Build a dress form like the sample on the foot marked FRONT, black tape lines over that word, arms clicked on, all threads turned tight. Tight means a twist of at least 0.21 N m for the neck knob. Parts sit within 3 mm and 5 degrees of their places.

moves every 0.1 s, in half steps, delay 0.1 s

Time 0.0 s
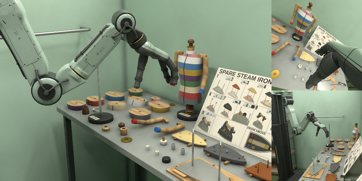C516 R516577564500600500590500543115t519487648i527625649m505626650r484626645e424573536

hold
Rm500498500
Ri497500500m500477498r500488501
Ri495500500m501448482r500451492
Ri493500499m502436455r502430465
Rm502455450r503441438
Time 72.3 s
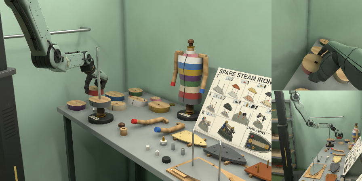C516 R441625718476591532580500560053t519508649i520607650m508554576r487551568e409556598

B500500514
Rt502520499r500501499 B500500529
R496500499 B500500542
R494500500500500498500 B500500549
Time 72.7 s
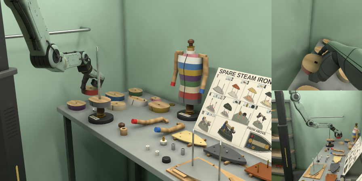C516 R426625722473591530575500566053t519508649i520607650m508554576r487552567e404556599

B500500551
B500500548
B500500540
R502498499 B500500528
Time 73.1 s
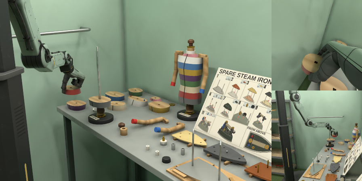C516 R400625725470591527566500575053t520508649i520607650m508554576r487552567e395556601

B500500513
R504498499
hold
hold
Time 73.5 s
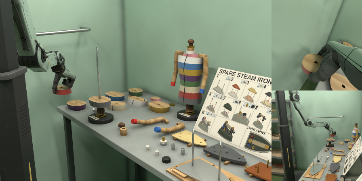C516 R394625726469591526563500578053t520508649i520607650m508554576r487552567e393556601

hold
hold
R520474486
R542448471
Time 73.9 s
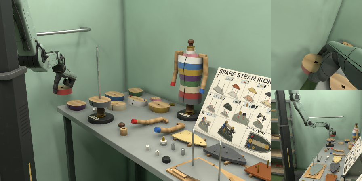C516 R396623725469591526563499578053t520508649i520607650m508554576r487552567e394557599

R557434463500502500500
R560430459t503520499i500481499
R562428460
R561430462498502500500
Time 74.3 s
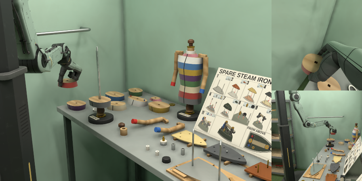C516 R407610717469591527564499577053t521508649i519607650m508554576r487552567e397560590

R562428460
R562428458500502502500
R564428458500504502500t500520499i502481500
R564428458498504500500
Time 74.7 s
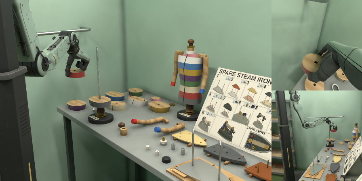C516 R422592707469591528566499575053t522508649i518607650m508554576r487552567e400562585

R562430458498504500500
R563432456498504500500
R563432454498506500500
R565432452498508500500
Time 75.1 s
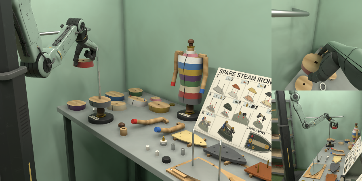C516 R434578699471591528568499573053t521508649i519607650m508554576r487552567e404562584

R565434452500508500500
R564436450500506500500t499520499i502481500
R563438446498506501500
R562440443
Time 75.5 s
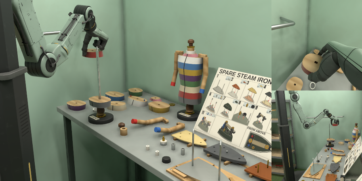C516 R450562686472591530573499569053t520508649i519607650m508554576r487552567e409561584

R561442439498504500500
R560448433498506500500
R554456425498506500500
R549462419498506500500
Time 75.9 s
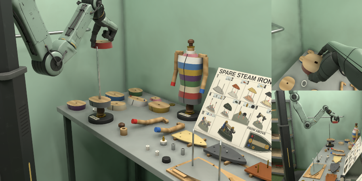C516 R462551671474591531575499566053t519508649i519607650m508554576r487552567e416560583

R539474419500506502500
R529486425500506502500
R519496441498506500500
R509502457
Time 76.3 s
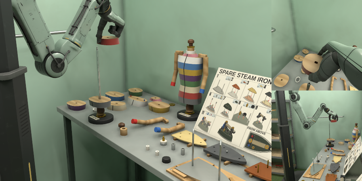C516 R468547657475591533578499562053t519508649i519607650m508554576r487552567e418561577

R504502476
hold
hold
hold
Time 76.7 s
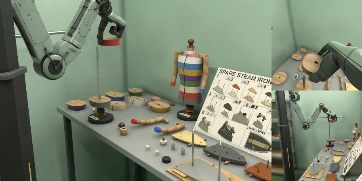C516 R469548653475591532579500562053t519508649i519607650m508554576r487552567e417561576

hold
R500498498500502500500
hold
hold
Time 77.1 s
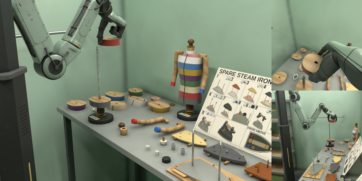C516 R469548652475591532579500561053t519508649i519607650m508554576r487552567e417561576

R474500496
R449500491500500502500
R443502490
R451502492
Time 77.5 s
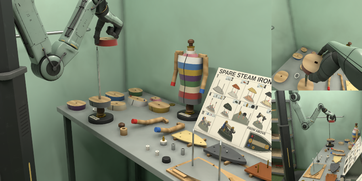C516 R462548651475591532579500561053t519508649i519607650m508554576r487552567e412563574

R463504493500502502500
R477506494
R488504497
hold
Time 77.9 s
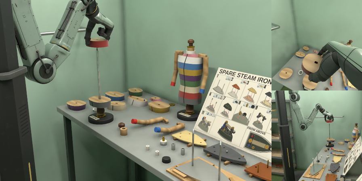C516 R455549650475591533580501560053t519508649i519607650m508554576r487552567e408564571

hold
hold
hold
R500504500
R500508500
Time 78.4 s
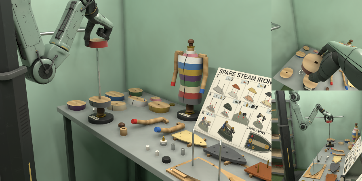C516 R455550650474591532580501560053t519508649i519607650m508554576r487552567e408564571

R500510500
R500508500
R500508500
R500510500t502520499
